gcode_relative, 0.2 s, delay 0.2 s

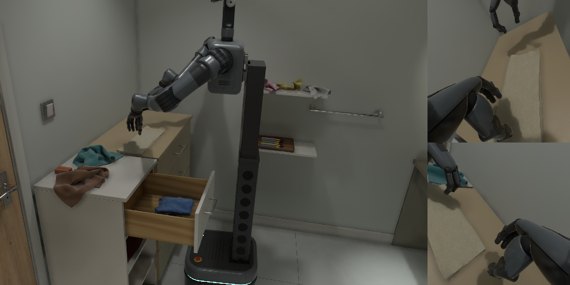R 501 -269 1108, -3 0 -100, 96 26 -3, 41, tips 17 18 124, 26 76 125, 6 76 125, -15 76 121. L 526 32 1051, -3 6 -100, -58 81 6, 60, tips 17 -8 124, 27 -85 124, 6 -85 124, -16 -85 121. Base. Camera -30 1776 1735, 6 -92 -38, -99 -9 5

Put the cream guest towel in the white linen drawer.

T1 G91 G1 X-0.2 Y-0.4 Z5.5 A-0.2 B0.3 C1.0 S41.0
T2 G91 G1 X-1.3 Y-14.9 Z-3.1 A0.0 B-0.1 C-6.7 S60.1
